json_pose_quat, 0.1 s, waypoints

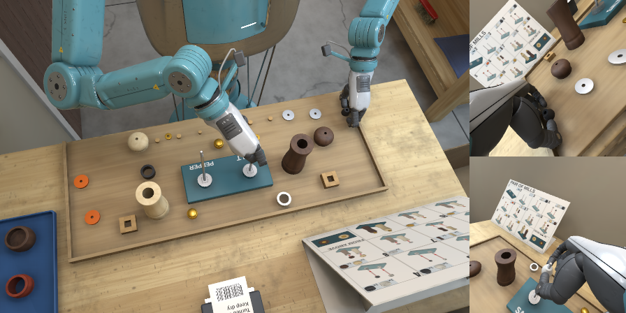R 449 -14 169, -6 40 -91, 98 19 2, 8, tips 18 30 106, 18 62 108, 6 44 67. L 336 287 7, 2 0 -100, -99 11 -2, 19, tips 17 -23 106, 17 -70 107, 6 -43 74. Base. Camera 735 -155 819, -39 13 -91, 24 97 4
{"right": {"position": [0.449, -0.014, 0.169], "rotation": [0.155, -0.622, -0.755, -0.139], "gripper": 0.008, "thumb": [0.018, 0.030, 0.106], "index": [0.018, 0.062, 0.108], "middle": [0.006, 0.044, 0.067]}, "left": {"position": [0.336, 0.287, 0.007], "rotation": [0.007, -0.668, 0.744, -0.006], "gripper": 0.019, "thumb": [0.017, -0.023, 0.106], "index": [0.017, -0.070, 0.107], "middle": [0.006, -0.043, 0.074]}, "base": [0.000, 0.000, 0.000]}

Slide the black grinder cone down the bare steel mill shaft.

{"right": {"position": [0.449, -0.014, 0.139], "rotation": [0.156, -0.619, -0.758, -0.139], "gripper": 0.005, "thumb": [0.018, 0.031, 0.105], "index": [0.018, 0.059, 0.106]}, "left": {"position": [0.336, 0.287, 0.006]}}
